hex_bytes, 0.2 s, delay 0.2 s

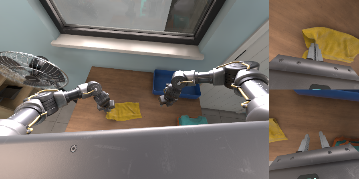R 217 753 285, -1 100 -1, 98 1 19, 33. L -192 796 260, 1 100 0, 99 -1 17, 2. Base. Camera 854, 0 88 48, 100 0 0

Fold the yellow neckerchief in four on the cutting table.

800800800800800800B267FB8227D2800800800FFF800800800
